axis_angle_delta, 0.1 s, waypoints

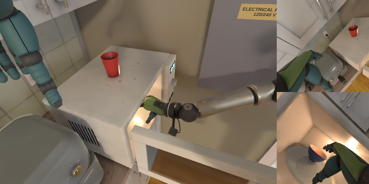R 657 268 85, 51 45 -73, 55 48 68, 96, tips 15 -12 123, 21 106 124, 4 106 125, -13 107 122, -28 104 102. L 433 493 502, 0 0 -100, -91 -42 0, 96, tips 15 12 123, 21 -106 124, 4 -106 125, -13 -107 122, -28 -104 102. Camera 200 422 630, 71 -26 -65, -41 -91 -8

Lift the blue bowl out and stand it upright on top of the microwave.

right position: 0.4 0.2 0.1; rotation: 0.55 -0.75 0.36 1.4; thumb: 0.0 0.0 0.0; index: 0.0 0.0 0.0; ring: 0.0 0.0 0.0
left position: 0.0 0.0 0.0
